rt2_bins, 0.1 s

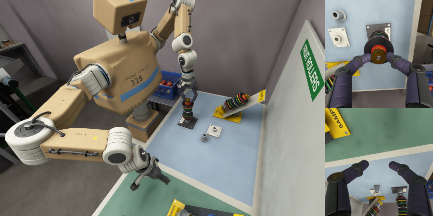R 380 -346 105, 9 33 -94, -97 26 0, 39, tips 0 -28 146, 0 27 146. L 328 61 187, 1 0 -100, -100 4 -1, 23, tips 0 20 146, 0 -20 146. Base. Camera 587 -558 704, -44 62 -65, 86 50 -11

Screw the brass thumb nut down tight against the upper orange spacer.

0 128 128 128 128 128 128 177 128 128 128 128 128 128 129 128 129 128 128 130 238 128 132 130 128 122 132 128 128 128
